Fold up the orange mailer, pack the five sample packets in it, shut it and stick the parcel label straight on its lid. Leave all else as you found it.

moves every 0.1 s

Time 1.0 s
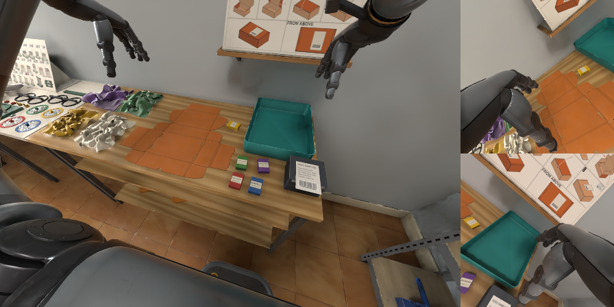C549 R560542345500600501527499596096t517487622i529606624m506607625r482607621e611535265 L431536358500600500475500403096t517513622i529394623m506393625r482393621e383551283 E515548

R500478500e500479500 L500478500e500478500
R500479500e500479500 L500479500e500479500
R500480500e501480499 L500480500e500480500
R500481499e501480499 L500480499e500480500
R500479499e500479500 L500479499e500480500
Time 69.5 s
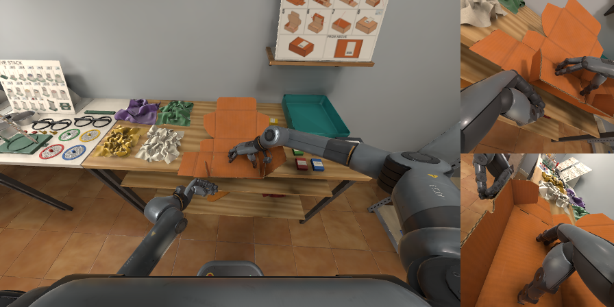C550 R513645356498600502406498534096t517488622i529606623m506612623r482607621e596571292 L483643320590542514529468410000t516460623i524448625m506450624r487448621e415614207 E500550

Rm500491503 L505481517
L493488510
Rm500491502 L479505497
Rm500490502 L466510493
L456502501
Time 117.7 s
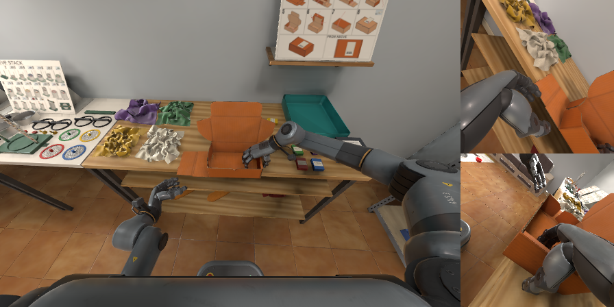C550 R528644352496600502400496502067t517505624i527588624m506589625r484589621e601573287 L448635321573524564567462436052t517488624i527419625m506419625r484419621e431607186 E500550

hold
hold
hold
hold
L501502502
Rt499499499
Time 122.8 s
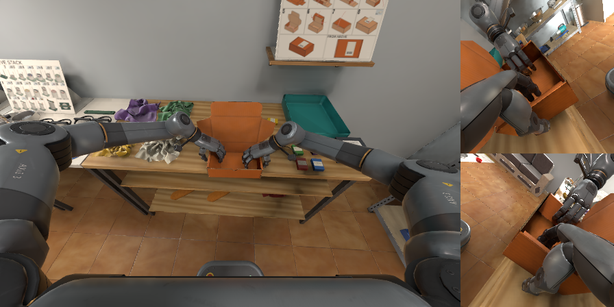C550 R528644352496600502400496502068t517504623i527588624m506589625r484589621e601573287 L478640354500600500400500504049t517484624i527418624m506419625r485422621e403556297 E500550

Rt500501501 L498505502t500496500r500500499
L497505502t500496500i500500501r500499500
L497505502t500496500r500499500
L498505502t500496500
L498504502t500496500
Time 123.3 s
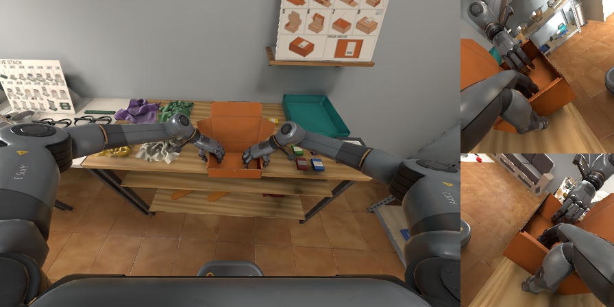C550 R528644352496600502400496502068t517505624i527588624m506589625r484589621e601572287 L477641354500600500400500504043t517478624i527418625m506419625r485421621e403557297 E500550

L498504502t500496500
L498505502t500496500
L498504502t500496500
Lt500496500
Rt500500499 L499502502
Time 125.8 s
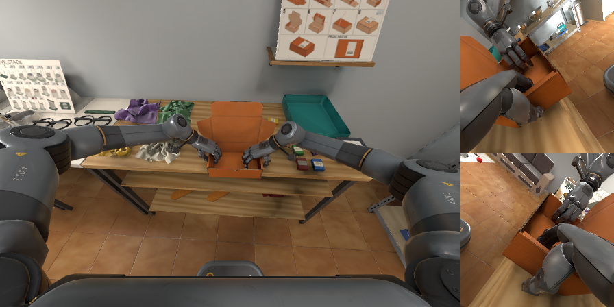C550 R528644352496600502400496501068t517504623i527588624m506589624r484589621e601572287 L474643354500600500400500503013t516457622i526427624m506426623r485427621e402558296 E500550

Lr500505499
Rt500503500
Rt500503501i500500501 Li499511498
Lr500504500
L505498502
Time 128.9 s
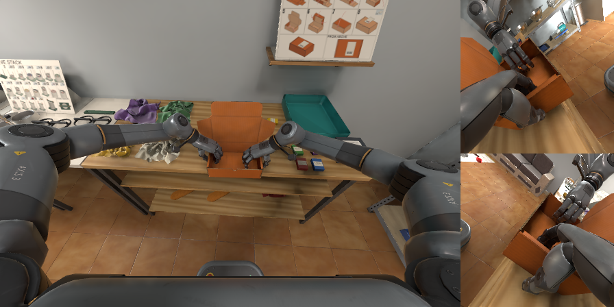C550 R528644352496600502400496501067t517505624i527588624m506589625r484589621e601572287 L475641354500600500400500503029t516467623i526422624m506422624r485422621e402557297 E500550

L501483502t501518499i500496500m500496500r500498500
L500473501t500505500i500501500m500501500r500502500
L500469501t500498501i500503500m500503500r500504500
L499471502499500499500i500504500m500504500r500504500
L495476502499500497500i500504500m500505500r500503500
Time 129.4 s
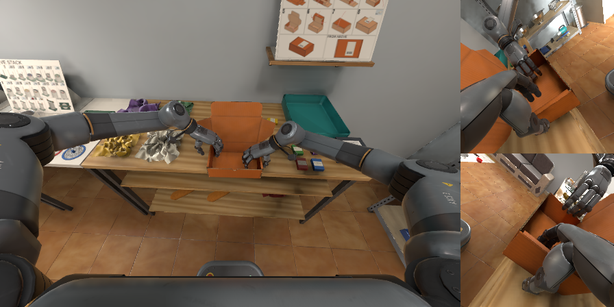C550 R528644352496600502400496501067t517505623i527589625m506589625r484589621e601573287 L475627354500600500400500503046t517483623i527420625m506420624r485422621e399549295 E500550

Rt501499500i500499499 L490485502499500494500i500504500
L484496503500500490500
L482506503500500490500
Ri500501500 L489511503
L497513503499500498500
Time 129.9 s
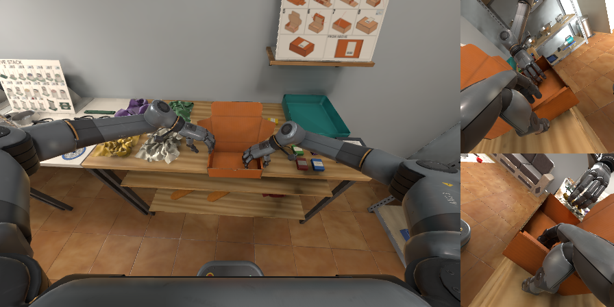C550 R528644352496600502400496501067t517505623i527588624m506589625r484589621e602573287 L469625354513599500401513503042t517482624i526424625m506424624r485423621e394553290 E500550

L501513502
L500513502
L499513502
Rt500499501 L500511501
L499509501500500501500m500501501
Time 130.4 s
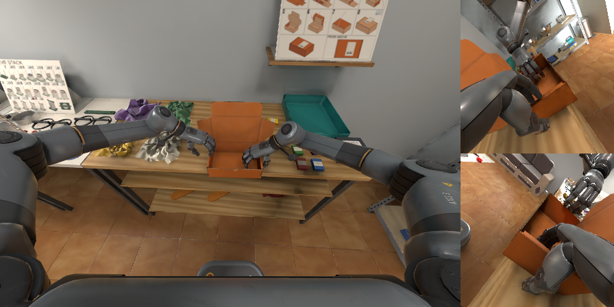C550 R528644352496600502400496501067t517505624i527589624m506589625r484589621e601573287 L470630354515599500401515503042t517482624i526424624m506423624r485423621e394556291 E500550

L499509502
hold
hold
R502503499t501497499i500497500m500502501r500498500 L499497501t500499500i500501500r500501500
R502491498t500503499i499491500m500494500r501492500 L501487501499500503500t500496500i500504500m500504501r500504500
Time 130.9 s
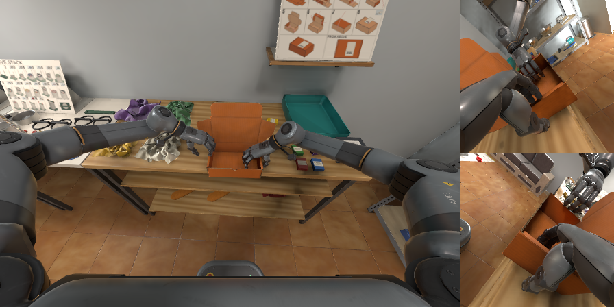C550 R528644352497600501400497502069t517504624i527588624m506591625r484589621e601572287 L469629354515599500401515503042t517482624i526424624m506423625r485424621e394555290 E500550

R500481495499501498500t500509499i499487500m500489499r501488500 L511484498500500507500t500497500i500501500m500501500r501506500
R499474492500502498500t500511500i499487500m500489499r501488500 L518490492500500510500t501487498i499507499m500503499r500503500
R501480492t500512500i500495500m500488499r500495500 L517502491500500509500t500499500i500501500m500502500
R503489496499501499500t500510500i500495500m500495500r500495500 L511512495500500507500t500494499i500504500m500503500
R504496500t500503500m500495500r500496500 L505521499t499505501i500498501m500501501
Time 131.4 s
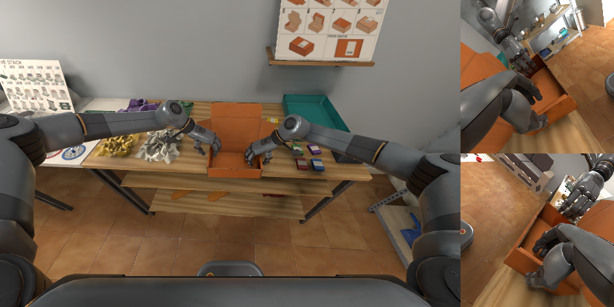C550 R529634349500600501400500504040t517518624i526574624m506575624r485575621e605565285 L475627351501600500400501503030t517475623i526429624m506428625r485428621e398549294 E500550

R504499501t500502500m500497500 L500525501
Rt500502500m500498500 L499517499
R501499499t501513498i500494499m500496499
Rt500501500i500499500m500499500
Rt500499500i500501500
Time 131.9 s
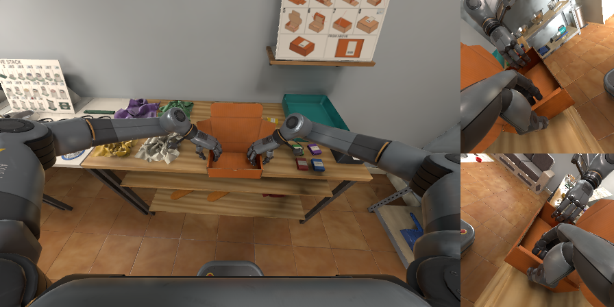C550 R530634348500600500400500504027t517527623i525568624m506571624r485572621e606565284 L475634351500600500400500503034t517478624i526428625m506428625r485428621e399552294 E500550

R500501500 L500501501
hold
Rt500504500i500497500m500496500r500495500 Lt500494500i499506500m500506500r500504500
R501500500
R502500500i500496500m500495500r500495500 Li499506500m500506500r500504500
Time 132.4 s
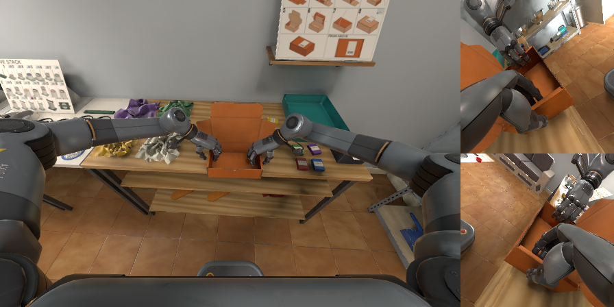C550 R530634348500600500400500504027t517525623i526569624m506569624r486568621e606565284 L475634351500600500400500503026t517474624i525432625m506432625r485431621e399552294 E500550

R503500500t500503500i500497500m500495500r500495500 Lt500496500i499506500m500506500r500504500
R503500499t500503500i500497500m500496500r500495500 Lt500496500i499506500m500506500r500504500
R502500499i500497500m500495500r500495500 Lt500496500i499507499m500507499r500504500
R502500500t500503500i500496500m500495500r500495500 Lt500495500i499507499m500507499r500504500
Rt500503500m500495500r500495500 Lt500495500i499506500m500506500r500504500
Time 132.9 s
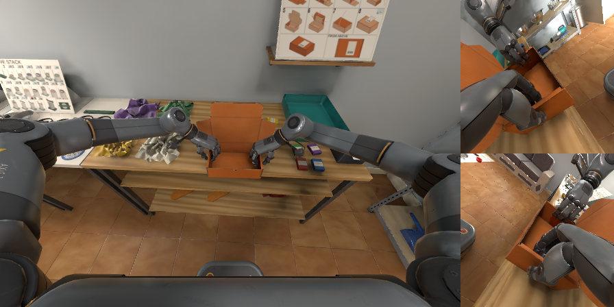C550 R532634348500600500400500504017t517529623i525564624m506561624r486561621e607565284 L475634351500600500400500503010t517468624i525442624m506442625r486436621e399552294 E500550

Rt500504500i500496500m500495500r500495500 Lt500495500m500505500r500504500
Rt500504500i500496500m500501500r500500499 Lt500497499i500501499m500501499r501506500
Rt499504500i500496500r500501500 Lt501490496i500505497m500503497r501510500
Rt499504500i500496500m500501499 Lt502483494i499509496m500505497
Rt500504500i500501500 Lt502481493i499511496m500506497r500503499
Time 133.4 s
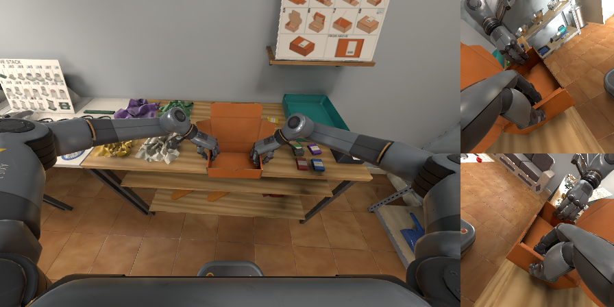C550 R532634348500600500400500504009t517535623i525560625m506561625r486561621e606565284 L476634351500600500400500503005t517466623i524444624m506443624r487444622e399552294 E500550

Rt500504500 Lr500505498
Rt501500500i500498500r500499499 Lm500506497
Rt501506497i499493498m500498499r500497499 Lr500504498
Rt502513495i499489497m500495499
Rt502518493i499488495m500494498r500497499
Rr500497499
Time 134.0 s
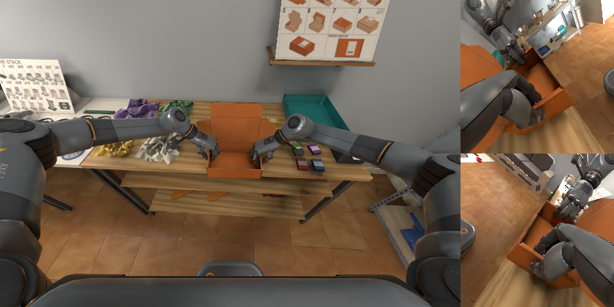C550 R532634348500600500400500504005t517538623i525559624m506559624r486560621e606565284 L476634351500600500400500504005t516465623i524444624m506444624r487444621e399552294 E500550

Ri499489496
Rt502516494 B501500500
B507500500
B518500501
B531500501
B543500501
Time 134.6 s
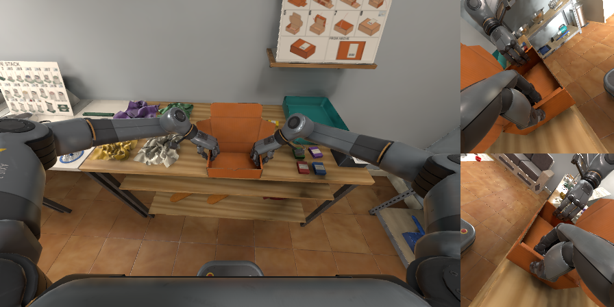C550 R532633349500600501400500504005t517538623i525559624m506559624r486560621e606565287 L476634351500600500400500504005t516465623i524444624m506444624r487444621e399553298 E500550

B552500501
B556500502
B557500502
B557500502
B552500502
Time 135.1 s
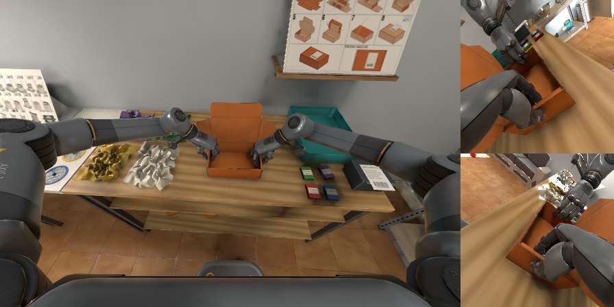C550 R532634348500600500400500504005t517538623i525559624m506559624r486560621e606565287 L476634351500600500400500504004t516465623i524444624m506444624r487444621e399552297 E500550

B544500501
B534500501
B522500500
B509500500
hold
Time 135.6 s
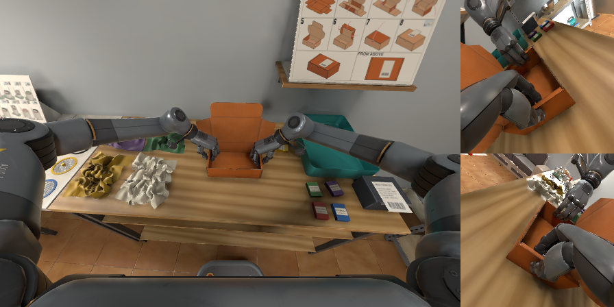C550 R532634348500600500400500504005t517538623i525558624m506559624r486559621e607565283 L476634350500600499400500504004t516465623i524444624m506444624r487444621e399552293 E500550

hold
R500499499t501508497i500494498m500498499r500499500 L500499499t501491497i500505498m500503499r500502499 B500500500
R500499501t500499500i500499500m500499500r500499500 L500499501t500501500i500501500m500501500r500501500
Ri500501500m500501500r500501500 Li500499500m500499500r500499500
Rt500499500i500502500m500502500r500502500 Lt500501500i500498500m500498500r500498500
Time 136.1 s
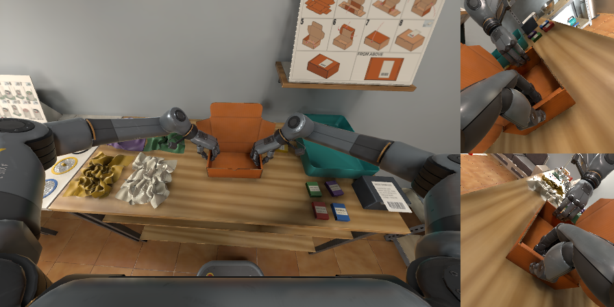C550 R532634348500600500400500504007t517536623i525560625m506560624r486560621e607565283 L476634351500600500400500503007t516467623i524443625m506443625r487443621e399552294 E500550

Rt500498500i500502500m500503500r500503500 Lt500501500i500498500m500498500r500497500
Rt500497500i500503500m500503500r500503500 Lt500502500i500497500m500497500r500497500
Rt500491500i501508500m500508500r499508500 Lt500508500i501490500m500491500r499491500
Rt500485501i501513500m500513500r499510500 Lt500513500i501485500m500487500r499486500
Rt500481501i502517500m500515501r499515500 Lt500517500i502482500m500486500r498482500
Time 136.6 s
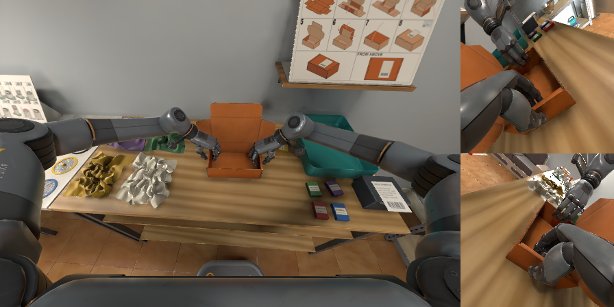C550 R532634348500600500400500504020t516530623i525566625m506567624r486567621e607565284 L476634351500600500400500503019t516472623i525436625m506436625r486436621e399552294 E500550

Rt500480500i502517500m500517500r498518500 Lt500518500i502482500m500485500
Rt500482500i502516500m500516500 Lt500518500i502483500m500483500r499484500
Rr499511500 Lt500511500m500485500r499487500
hold
hold
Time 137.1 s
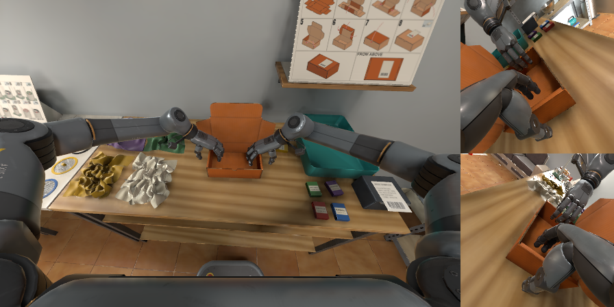C550 R532634348500600500400500504070t516504624i527590625m506590625r484589621e607565284 L476634351500600500400500503068t516496624i527411625m506411625r484410622e399552294 E500550

hold
hold
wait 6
R500492500 L500492500
R500478500 L500478500
R500468500 L500468499
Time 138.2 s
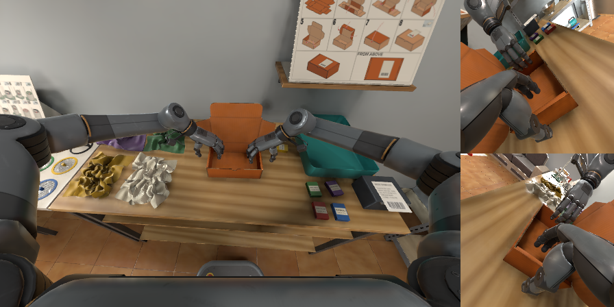C550 R532627348500600500400500504071t516503624i527590625m506590625r484590621e607563283 L476628351500600500400500503070t516496623i527410625m506410625r484410621e398550293 E500550

R500466499 L500465499
R511468501502508506500 L489467501502492494500
R529472504507523515500 L468471505506478484500
R541475503511533521500 L454474506509468478500
R543474502512535524500 L450474504511465476500
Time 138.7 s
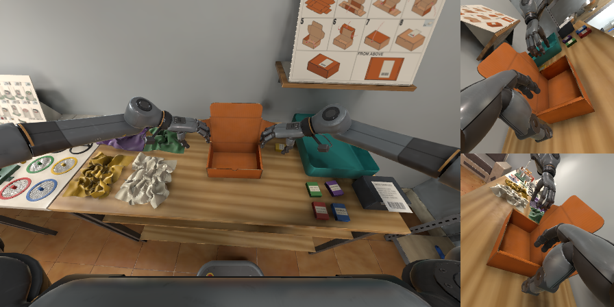C550 R542612350483598512407480531071t516503624i528590625m506590625r484590621e619556266 L465612353519598510405521476070t516496624i527410625m506410625r484409621e383545277 E500550

R539478503511532521500e521488443 L456479503510468479500e470506441
R530487504508524515500e511489459 L467488504506476486500e481503457
R522494505505518510500 L476493505504483490500e489506470
R518495504504515509500 L480494505504485490500e492512473
R517493502505515509500 L481494503504485491500
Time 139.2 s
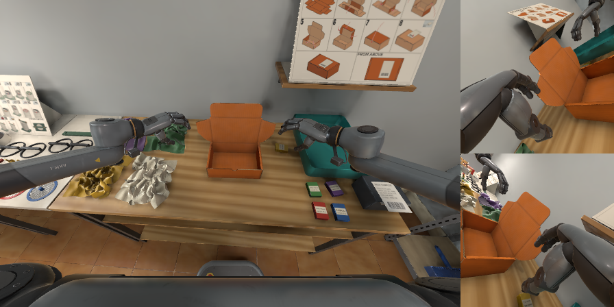C550 R557603352466586539440449561071t516503624i528590625m506590625r484590621e626554244 L449603356537586536436552443070t516496624i527410625m506410625r484409621e373549254 E500550

R518495498502516506500 L482496498501485495500
R517503493493516499500 L485503493493484502500
R515509491486515494500 L488509492487484507500
R514511492484515492500 L488511493485484508500e501473500
R515510492485516492500e494456507 L488511492485485508500e502482500
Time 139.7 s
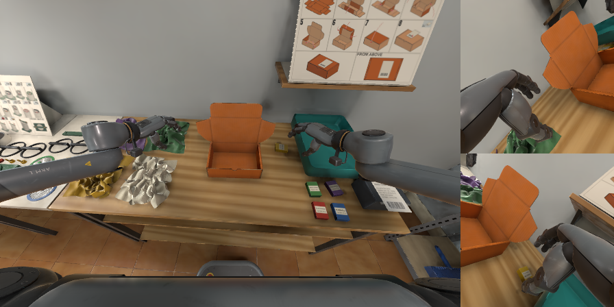C550 R566606349482593531459464584071t516503624i528590625m506590625r484590621e625541241 L440606353521593529454536419070t516496624i527410625m506410625r484409621e372544248 E500550

R517508491486516492500 L489512489485486508500e502488503
R514514486483514492500 L490510489485486509500
R512512488484513492500 L491510490485487509500
R508510491487509494500 L494508493489490507500
R504505496494504497500 L497504497495495503500
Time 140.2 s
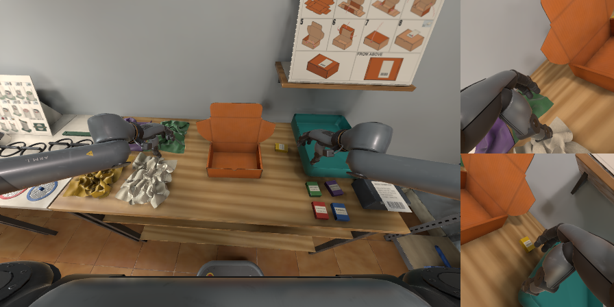C550 R572611343497599510477490597071t516503624i528590625m506590625r484590621e624534243 L435611348503600510470510405070t516496624i527410625m506410625r484409621e372541251 E500550

hold
R499499499500500499500
hold
R500500501
hold
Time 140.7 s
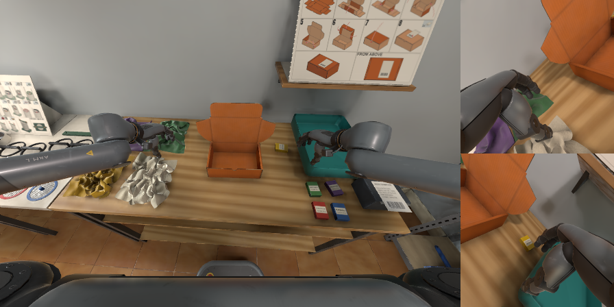C550 R573611343499600509477491597071t516503624i528590625m506590625r484590621e624535243 L435611348502600509471509405070t516496624i527410625m506410625r484409621e373541251 E500550

hold
R500499500 L499499499
hold
L500499499
hold
hold
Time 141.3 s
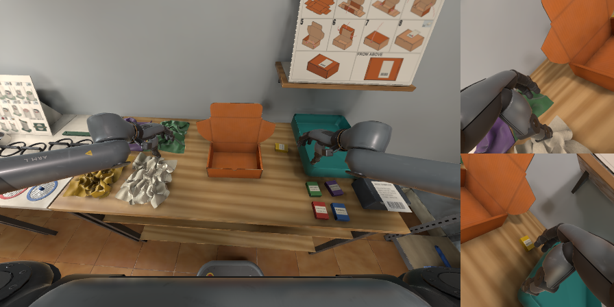C550 R573611343499600509477491597071t516503624i528590625m506590625r484590621e624535243 L435611348503600509471509405070t516496624i527410625m506410625r484409621e373541251 E500550

R495501525498510505500
R490501549497519510500
R487502558496522511500
R487502557496522511500e485541547
R487503552497521510500
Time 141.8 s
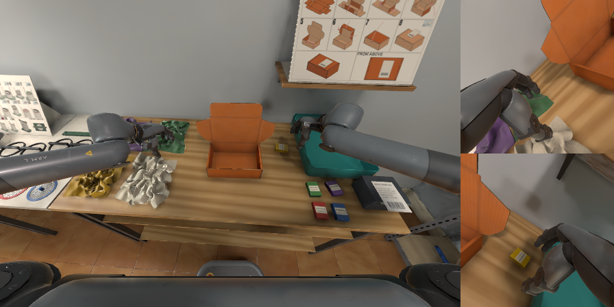C550 R568612363486599505505496600071t516503624i528590625m506590625r484590621e621555262 L435611347502600509471509405070t516496624i527410625m506410625r484409621e372541250 E500550

R488507545498519509500
R493520526500512505500
R498530509501504501500
R501522501
hold
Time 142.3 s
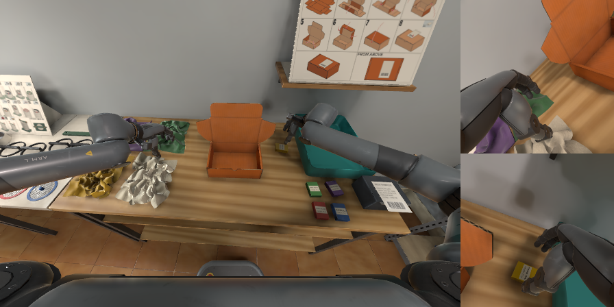C550 R564622378477597506527501596071t516503624i528590625m506590625r484590621e614567272 L435611347502600509471509405070t516496624i527410625m506410625r484409621e372541250 E500550

R500500499
hold
hold
hold
hold
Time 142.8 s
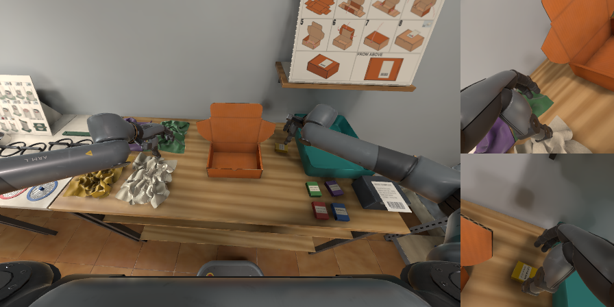C550 R564622378477597507527500596071t516503624i528590625m506590625r484590621e614567272 L435611348503600509471509405070t516496624i527410625m506410625r484409621e373541251 E500550

hold
hold
R499518502500497500500
R499536504500495500500
R499541503
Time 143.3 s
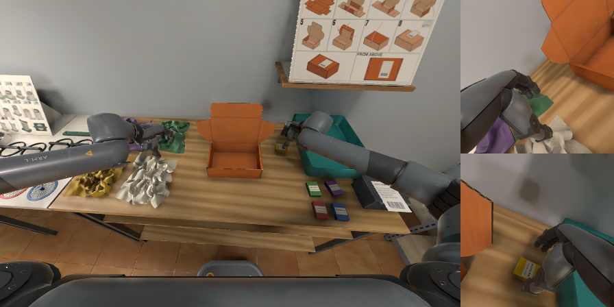C550 R564632379477597505523500597071t516503624i528590625m506590625r484590621e613571273 L435611348503600509471509405070t516496624i527410625m506410625r484409621e373541251 E500550

R499535501e493514503
R500528499
R500519499
R500510499
R500503500
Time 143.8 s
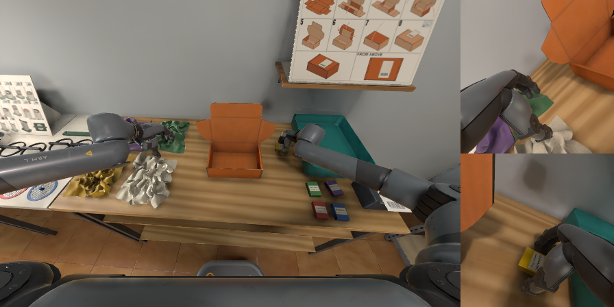C550 R564642380477597506523500597071t516503624i528590625m506590625r484590621e610576273 L435611348503600509471509405070t516496624i527410625m506410625r484409621e373541251 E500550

hold
Rr500501500
Rt500502500i500498500m500497500r500498500
Rt500508500i499492500m500492500r501492500
Rt500511500i499489500m500488500r501488500
Rt500511500i499489500m500488500r501488500
Rt500510500i499489500m500488500r501488500
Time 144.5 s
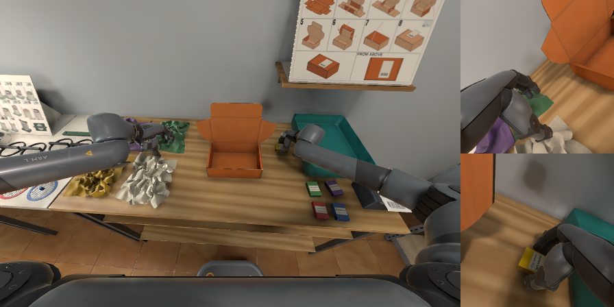C550 R564643380477597506523499597050t516513624i527579625m506579625r484580621e610577273 L435611348503600509471509405070t516496624i527410625m506410625r484409621e373541251 E500550

Rt500509500i499488500m500488500r501488500
Rt500509500i499489500m500493500r501488500
Rt501503499i500499499m500500499r500499500
Rt501509499i500499499m500501499r500499500
Rt501515497i500497498m500500498
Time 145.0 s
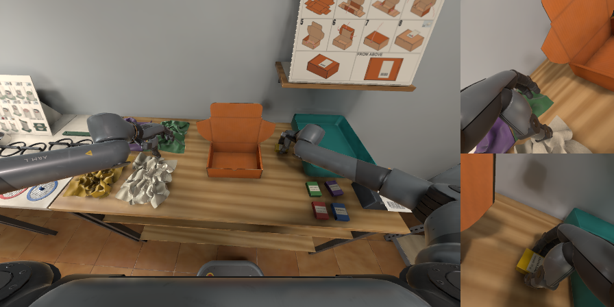C550 R564643380477597506523500597041t517516624i526573625m506573625r485571621e610577274 L435611348503600509471509405070t516496624i527410625m506410625r484409621e373541251 E500550

Rt500513498i500495499m500498499
Rt500515497i499491498m500494499
Rt500514498i499491499
hold
Rt500514498m500496499
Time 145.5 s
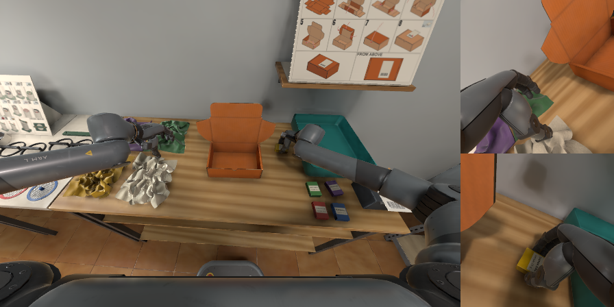C550 R564643380477597506523500597039t517517624i526573625m506572624r485572621e610577274 L435611348503600509471509405070t516496624i527410625m506410625r484409621e373541251 E500550

R501499500
R501488500
R500473501t500512498i500494499r500498499
R500457501t500511499m500497500
R499448499500499500500t500510499i500495499
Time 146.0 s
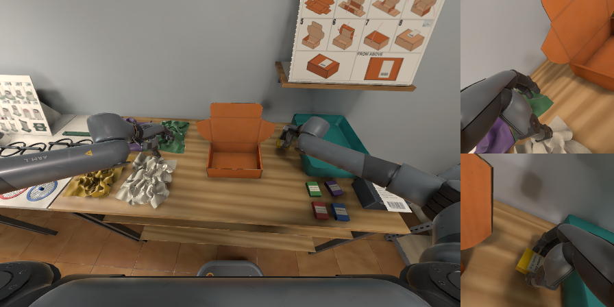C550 R564632379477597506523500597040t516516624i526572625m506572625r485572621e612572273 L435611347502600509471509405070t516496624i527410625m506410625r484409621e372541250 E500550

R498445495t500512498r500499500
R495450487499497501500t501513498i500494499m500496499e511470494
R487471467499493500500t501515498i500493499
R479493448500489500500r500498499
R473504443500489501500
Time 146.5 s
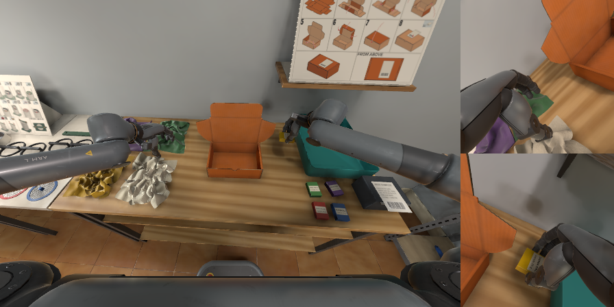C550 R558613366476597504513499599039t516517624i526573625m506573625r485573621e620559265 L435611347503600509471509405070t516496624i527410625m506410625r484409621e373541250 E500550

R468505449499490501500
R453506470499493500500r500499500
R439507492e482531530
R432507502e472536541
R434507502e466533541
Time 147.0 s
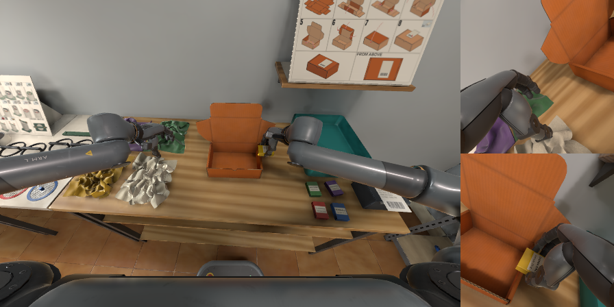C550 R531616352476597501504500600039t516517624i526573625m506573625r485573621e615568271 L435611347502600509471509405070t516496624i527410625m506410625r484409621e373541251 E500550

R447513500e469528531
R464520499
R482530499
R495537500t501512498
R500537500t501513498
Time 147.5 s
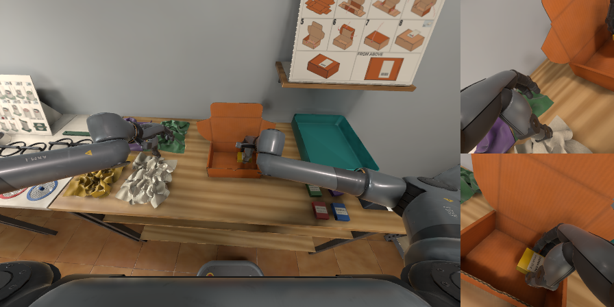C550 R514629352476597500504501600039t516517624i526573625m506573625r485573621e603581280 L435610348502600509471509405070t516496624i527410625m506410625r484409621e373541251 E500550

R501533500t501512498i500493499
R500525499t501510499i500495499m500496499e497508496
R500516499
R500507499
hold
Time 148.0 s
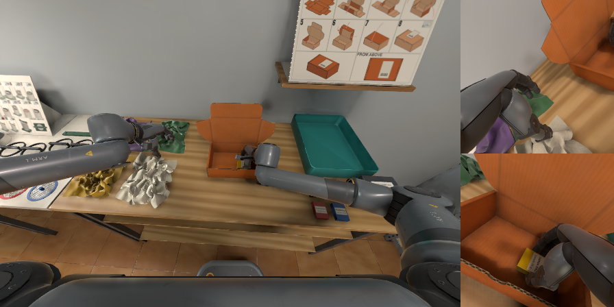C550 R514641352476597501504500600040t516516624i526573625m506573625r485573621e601586278 L435611348503600509471509405070t516496624i527410625m506410625r484409621e373541251 E500550

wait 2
R500500500t501508499i500496499m500497499r500499500
Rt500503500i500499500m500499500r500499500
Rt500499500i500501500m500501500r500501500
Rt500499500i500501500m500502500r500502500
Rt500498500i500502500m500502500r500503500
